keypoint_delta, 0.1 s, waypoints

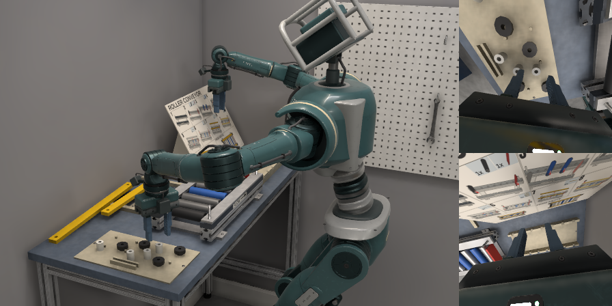R -33 566 2065, 0 100 1, 42 -1 91, 38. L -187 723 1337, 0 100 -1, 81 0 59, 46. Base. Camera 1586, 0 34 94, 100 -1 0

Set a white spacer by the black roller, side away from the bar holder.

R500499501500500498499501498 L500504500501501501500501502 B500499500
